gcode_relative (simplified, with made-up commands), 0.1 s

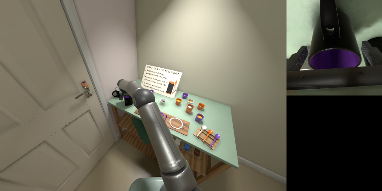R 738 268 69, 38 -9 -92, 24 97 0, 110. Camera 18 147 667, 78 -2 -63, -3 -100 0

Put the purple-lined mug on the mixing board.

G91 G1 X0.0 Y0.0 Z0.0 A0.0 B0.0 C0.0 S70.0
